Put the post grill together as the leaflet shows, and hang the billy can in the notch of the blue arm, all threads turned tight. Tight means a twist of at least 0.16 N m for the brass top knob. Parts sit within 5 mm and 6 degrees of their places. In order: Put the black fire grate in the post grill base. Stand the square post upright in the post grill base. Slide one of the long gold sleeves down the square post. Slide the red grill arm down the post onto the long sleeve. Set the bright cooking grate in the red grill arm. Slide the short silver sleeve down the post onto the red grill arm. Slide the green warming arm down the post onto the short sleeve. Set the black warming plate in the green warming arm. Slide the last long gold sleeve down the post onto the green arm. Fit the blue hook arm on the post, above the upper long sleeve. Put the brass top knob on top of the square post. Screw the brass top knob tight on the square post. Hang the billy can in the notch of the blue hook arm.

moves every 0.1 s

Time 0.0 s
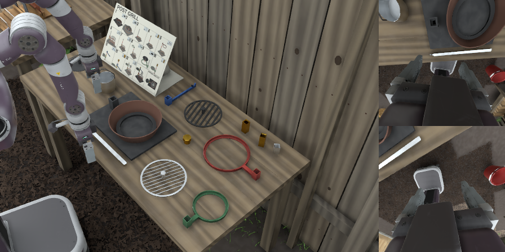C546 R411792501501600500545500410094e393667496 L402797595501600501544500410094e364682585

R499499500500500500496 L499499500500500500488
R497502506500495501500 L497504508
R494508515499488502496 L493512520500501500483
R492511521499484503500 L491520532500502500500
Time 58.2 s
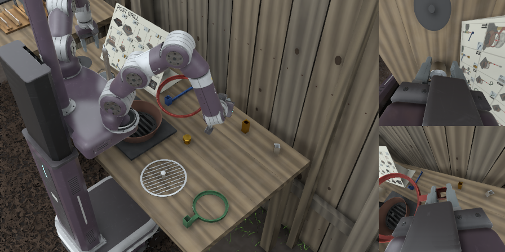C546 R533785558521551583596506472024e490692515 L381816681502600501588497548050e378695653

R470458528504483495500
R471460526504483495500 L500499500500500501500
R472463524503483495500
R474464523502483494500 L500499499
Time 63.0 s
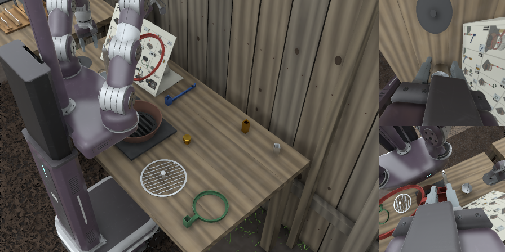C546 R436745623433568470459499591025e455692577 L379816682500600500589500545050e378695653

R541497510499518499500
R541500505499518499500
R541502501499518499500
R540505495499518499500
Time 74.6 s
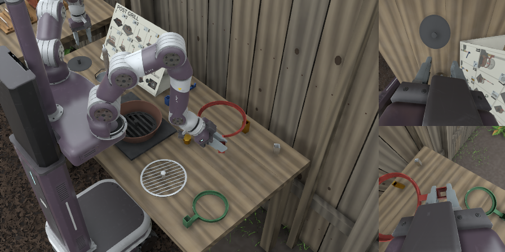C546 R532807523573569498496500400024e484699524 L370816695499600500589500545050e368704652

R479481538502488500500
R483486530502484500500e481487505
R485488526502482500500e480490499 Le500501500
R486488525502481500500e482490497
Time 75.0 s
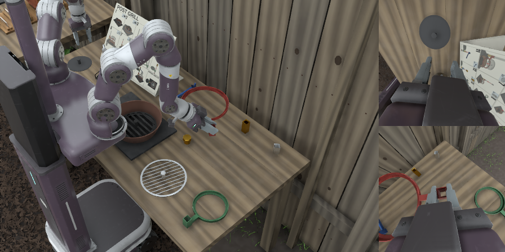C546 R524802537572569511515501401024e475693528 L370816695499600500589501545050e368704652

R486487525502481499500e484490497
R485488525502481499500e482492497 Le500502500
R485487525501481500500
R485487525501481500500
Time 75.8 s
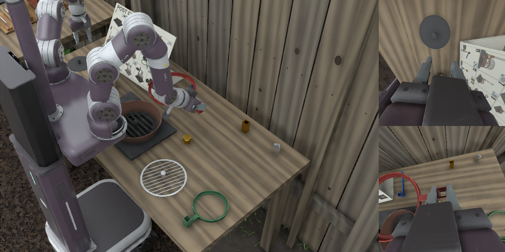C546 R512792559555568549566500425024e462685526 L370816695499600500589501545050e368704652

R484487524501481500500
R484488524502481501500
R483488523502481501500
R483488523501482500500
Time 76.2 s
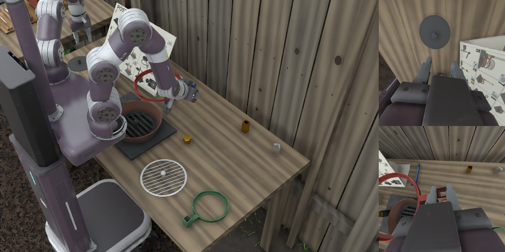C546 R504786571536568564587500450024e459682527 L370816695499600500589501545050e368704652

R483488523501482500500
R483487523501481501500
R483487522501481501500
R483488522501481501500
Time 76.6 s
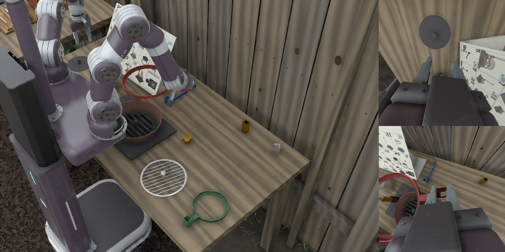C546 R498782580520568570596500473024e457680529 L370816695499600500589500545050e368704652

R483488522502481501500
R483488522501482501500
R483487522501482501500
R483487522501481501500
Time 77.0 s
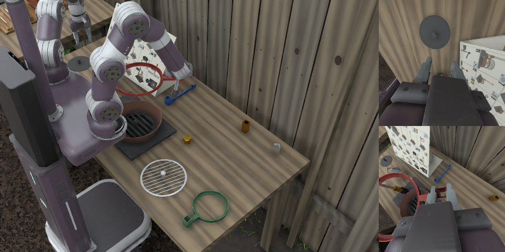C546 R489777592497568573600499505024e457680532 L370816695499600500589500545050e368704652

R483488521501481501500
R484488520501482501500
R484487520501482501500
R484487519501482501500
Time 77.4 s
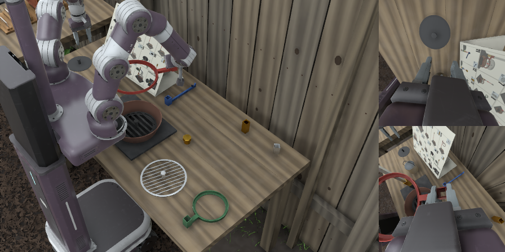C546 R482772601476568569594499534024e458681536 L370816695499600500589500545050e368704652

R483487519501482501500
R483487519500483501500
R483487519500483501500
R483487518501482501500
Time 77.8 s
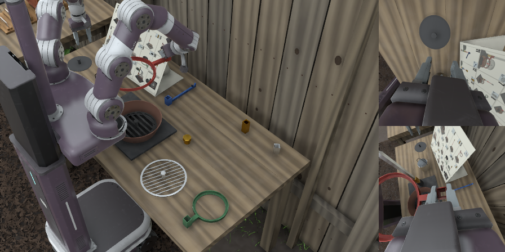C546 R475767610458569559581499559024e459682542 L370816695499600500589500545050e368704652

R481487516501482501500
R480487514500482501500
R478487512500482501500
R477487510500482501500
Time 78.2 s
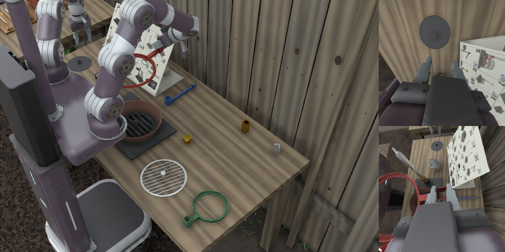C546 R466762617443569545560499580024e459685549 L370816695499600500589500545050e368704652

R475487507500482501500
R474488504500482501500
R473489501500482501500
R473488498500482501500
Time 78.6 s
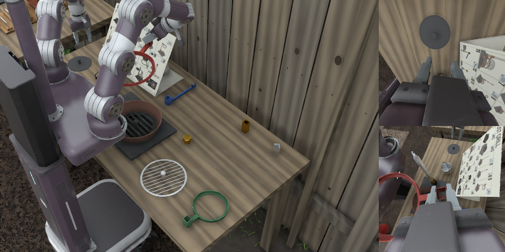C546 R454757620433569527535498594024e457687555 L370816695499600500589500545050e368704652

R473489495499483501500
R472490493499483501500
R472490492500482501500
R473490491499481501500
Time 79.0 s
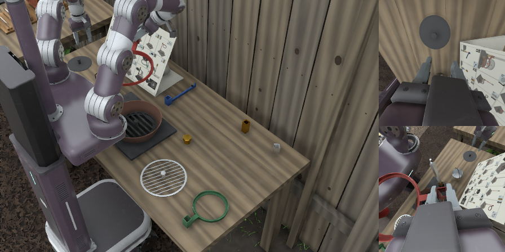C546 R444754618428569510512498599024e452687558 L370816695499600500589500545050e368704652

R474491491499482501500
R474491491499482500500
R474491490499482500500
R474491490499482500500
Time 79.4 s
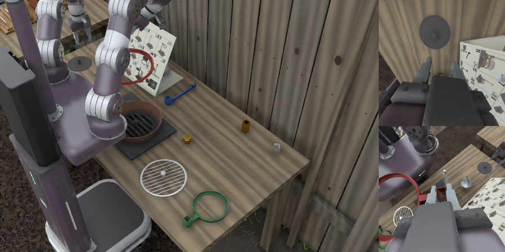C546 R431750614429569486479498598024e447688562 L370816695499600500589501545050e368704652

R474491491499482501500
R474492492498482501500
R475496495499482500500
R476500499499482500500
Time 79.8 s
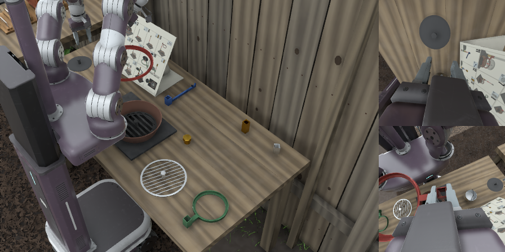C546 R420748612436569466452498588024e441690567 L370816695499600500589500545050e368704652

R479507504499482500500
R483511507499484500500
R490507505499491500500
hold
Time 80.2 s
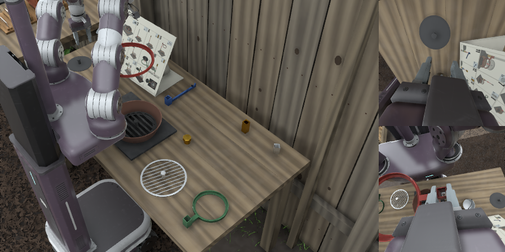C546 R412752615445569452433498574024e436697576 L369816695500600500589500545050e368704652

R501499497
R501498497498500499500
hold
R500499499498500498500
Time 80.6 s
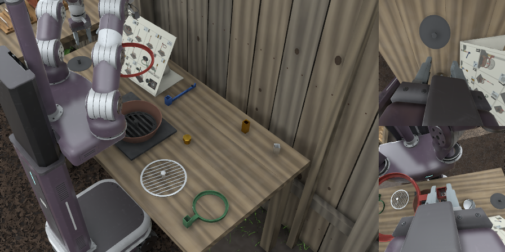C546 R412752614445568452433499574024e436697576 L370816695499600500589500545050e368704652

hold
hold
hold
R500498498498500499500
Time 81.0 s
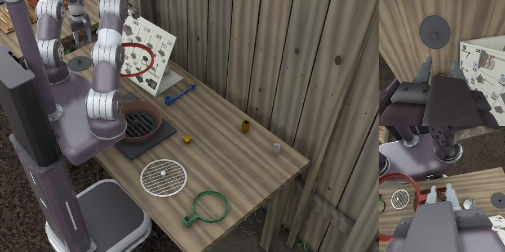C546 R412752614446569452433500575024e436697576 L370816695500600500589500545050e368704652

R500502497
R499509495498500499500
R499514494497500499500
R500515496
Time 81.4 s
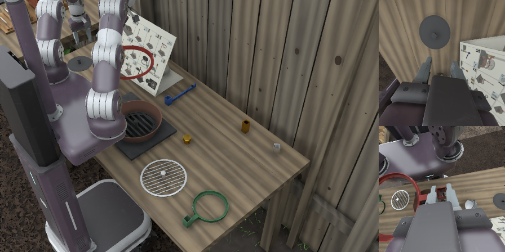C546 R412756614446568450433501574024e436698577 L370816695500600500589500545050e368704652

R500517498
R500518498
R500520498
R501524497
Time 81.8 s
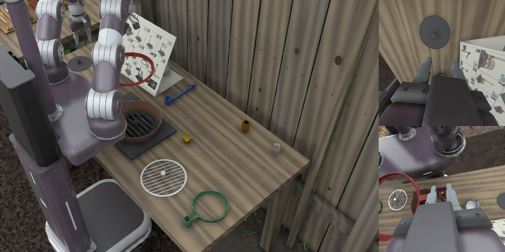C546 R412764614446567450433501574024e436701579 L370816695500600500589500545050e368704652

R501532498
R500542498499501499500
R500547498
R501548498
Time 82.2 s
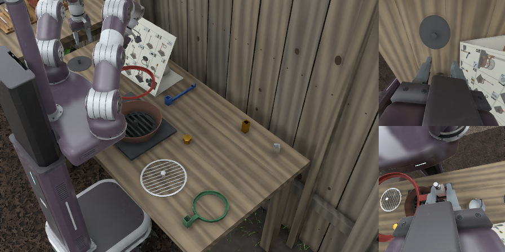C546 R412782613445567450433501575024e437708584 L370816695500600500589500545050e368704652

R500549498
R500549498
R500544498
R501535498
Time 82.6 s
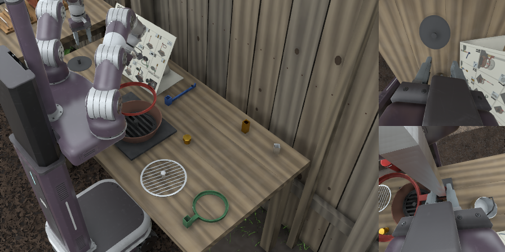C546 R412802613445567450433501575024e437720590 L370816695500600500589500545050e368704652

R501527498
R500519498
R500511498
R501504498
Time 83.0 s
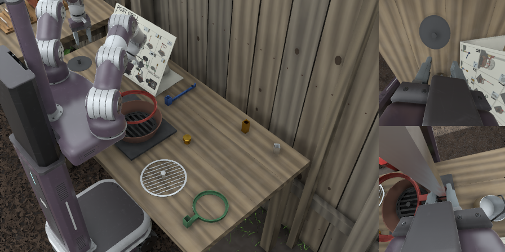C546 R412814613445567450434501575024e438727593 L370816695500600500589500545050e368704652

hold
hold
hold
R500499498500500500524
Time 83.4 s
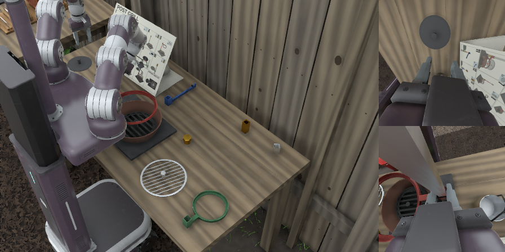C546 R412814613445567451434501575025e438727593 L369816695500600500589500545050e368704652

hold
hold
hold
R507495504502502499500
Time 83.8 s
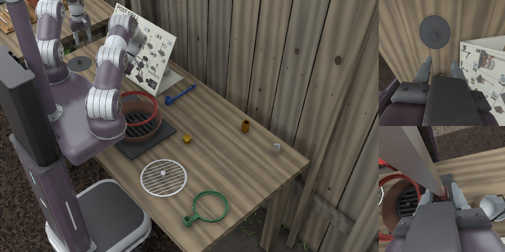C546 R412814613445568451434501575048e438727593 L369816695500600500589500545050e368704652

R521486513505506499500
R529483513507510502500
R527487505507512507500
R522492497507513510500
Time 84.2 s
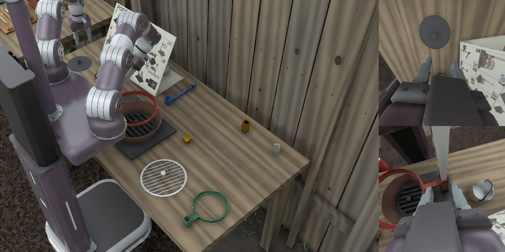C546 R423808618434568467447489584048e447722589 L370816695500600500589500545050e368704652

R518495493507514511500
R517497491506514510500
R517498491506515509500
R517498491507515508500
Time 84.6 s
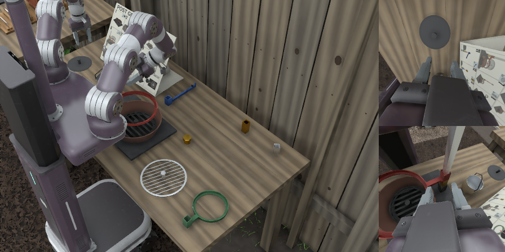C546 R431807615420559490469474592048e458719583 L369816695500600500589500545050e368704652

R517498491507515507500
R518498491507516505500
R519498491507517504500
R519498491507517503500e521493484 Le500501502
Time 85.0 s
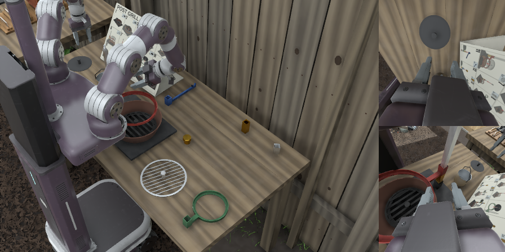C546 R439807611416552516495463593048e468717575 L370816695500600500589500545050e368704652

R520498491507516501500
R521499491506517500500
R522499491506517499500
R522499490506517497500
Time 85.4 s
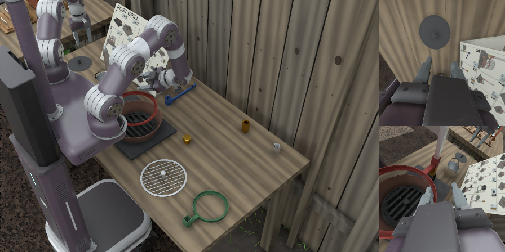C546 R448806608422549539515455588048e476714567 L370816695500600500589500545050e368704652

R523500489506517496500
R524500489505516494500
R525500489504516492500
R526500488503516491500
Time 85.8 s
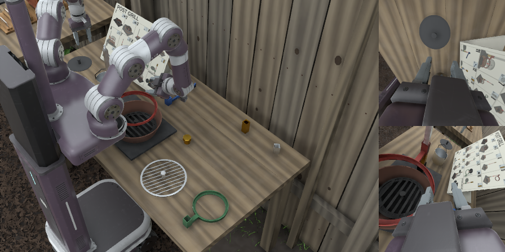C546 R460807604442552563534445576048e480710558 L370816695500600500589500545050e368704652

R527500487503515490500
R528501486502514489500
R528501485500513488500
R527502482499513487500
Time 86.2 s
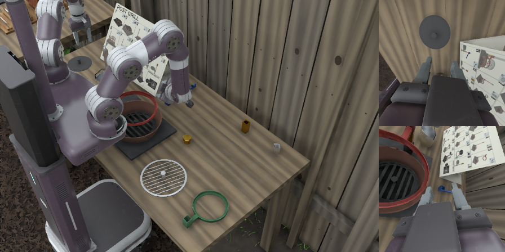C546 R471807598463557573539438568048e481706549 L370816695500600500589500545050e368704652

R525504478497512486500
R521506473494512487500
R516509469492511488500
R510512464490510489500
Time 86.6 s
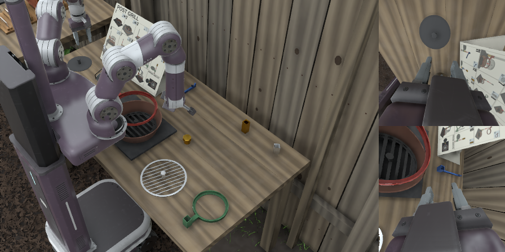C546 R481811585491569572538435566048e480703541 L370816695500600500589500545050e368704652

R503514461487508490500
R498515459484506491500
R497516458483504492500
R496516457482503494500
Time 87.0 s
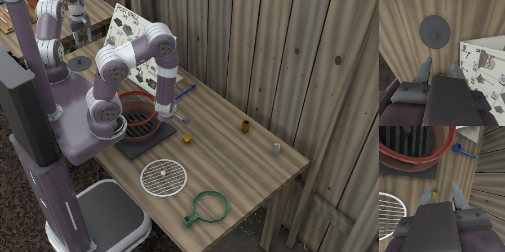C546 R481818568507583555537447576048e476701535 L369816695500600500589500545050e368704652

R495516456481502495500
R494516455481501497503
R494516455481501499500
R494516454481501501500
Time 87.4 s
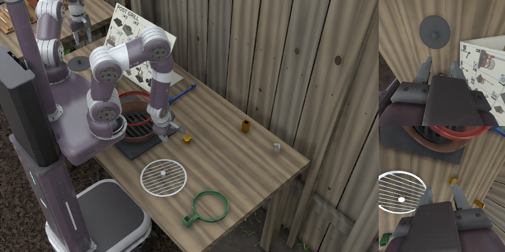C546 R479825548511595530537468587051e473701531 L370816695500600500589500545050e368704652

R494516453481501503500e497506493
R493516451482503505500
R493517450483505506500
R493515454487509507500
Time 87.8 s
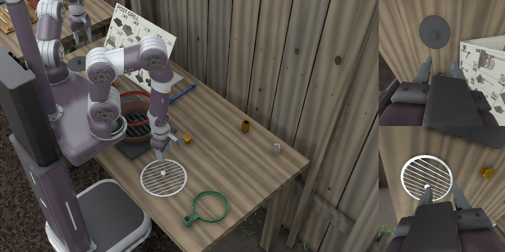C546 R476832530506600508542490590051e471705525 L370816695499600500589500545050e368704652

R493513460492513507500
R496508472496512505500
R499503487498506502500
hold
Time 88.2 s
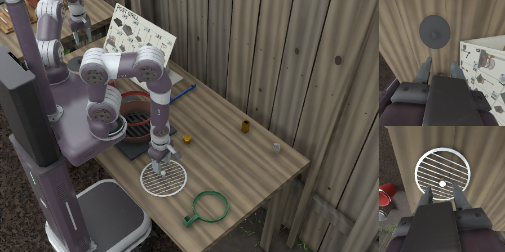C546 R474836518499600500555500583051e469709517 L370816695499600500589500545050e368704652

hold
hold
hold
hold
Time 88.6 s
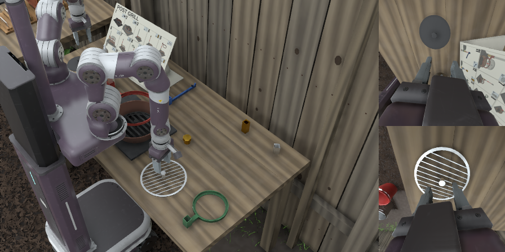C546 R474836518499600500555500583051e467709518 L370816695500600500589500545050e368704652

R501499498
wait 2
R500500499
hold
R500502499
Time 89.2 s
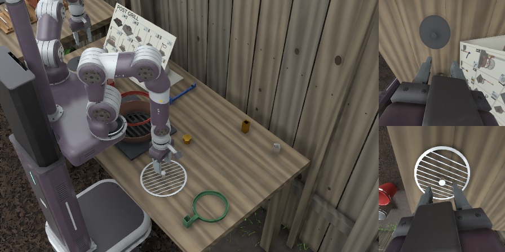C546 R474836518499600500555501583051e467709517 L370816695500600500589500545050e368704652

R500511500
R501521501500500499500
R501526501
R501525501
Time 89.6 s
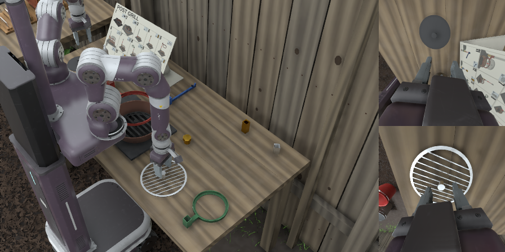C546 R475844518500600500555500583051e466717518 L370816695500600500589500545050e368704652

R500522500
R500518499
R500509499e505509499
R500502499e505502500
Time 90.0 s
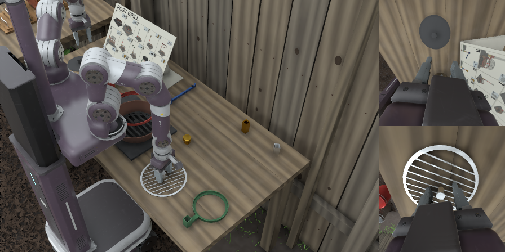C546 R475851518500600500555500583051e467725518 L370816695500600500589500545050e368704652

Re501500500
R500500499500500499460
R499499499500500500460
R500499499500500500460
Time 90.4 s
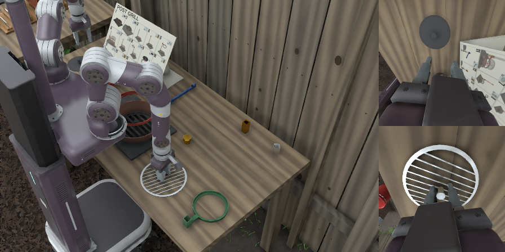C546 R475851518500600500555500583019e467725518 L370816695500600500589500545050e368704652

R500499500500500500481
R500496500
R501480502e498481503 Le500499500
R503463506500502500500e500464506 Le500499500
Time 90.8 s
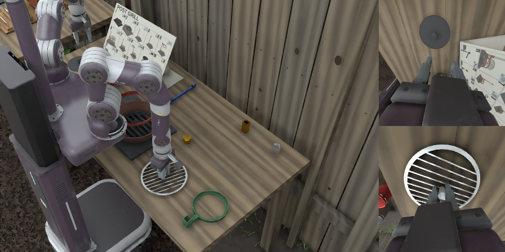C546 R475848519500600500555500583019e466722518 L370816695499600500589501545050e368704652

R508459516500508500500e507460514 Le501500500
R514462525500513500500e516464522 Le500501500
R518467531500516500500e520468528 Le499500500
R519470534500518501500e516472530 Le501500500
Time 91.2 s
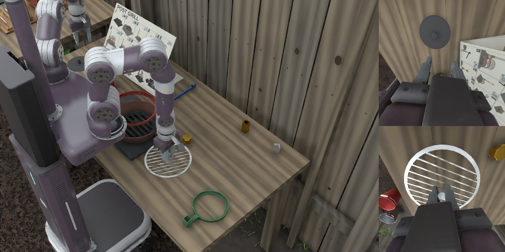C546 R479833527501600500566500575019e472705527 L369816695500600500589500545050e368704652

R521470536500519500500e502475527 Le499500500
R520470536500518500500
R520469536500518499500
R519470537500518500500
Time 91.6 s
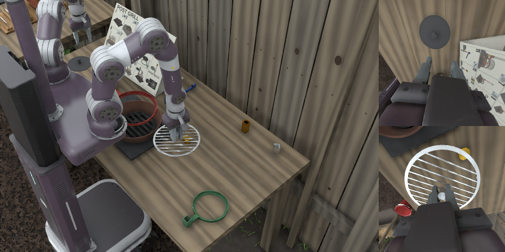C546 R488819545500600499586500551019e470695536 L370816695499600500589500545050e368704652

R518471537501518500500
R515472538501518500500
R500475537500518500500
R483481534500518499500
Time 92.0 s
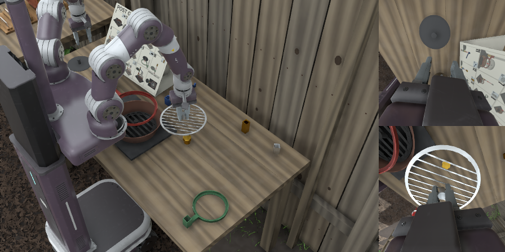C546 R493808561500600499597501526019e464691542 L370816695499600500589501545050e368704652

R467488528501518499500
R457495522501518500500
R454498519501519501500
R454499518501519501500
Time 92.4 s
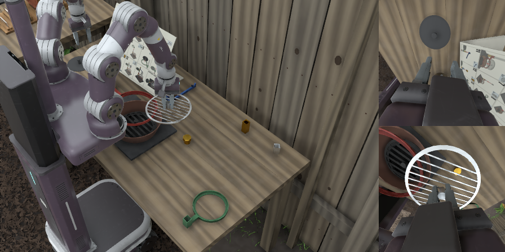C546 R476805572501600499600499499019e453688546 L369816695500600500589500545050e368704652

R453499517500518501500
R453499517500517501500
R456498516501512501500
R462498513501507501500
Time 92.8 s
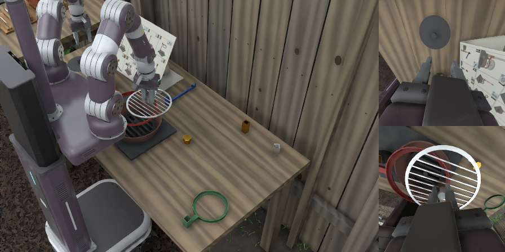C546 R456805580501600500597499475019e443687550 L369816695500600500589500545050e368704652

R477499507500504501500
R492499502
hold
hold
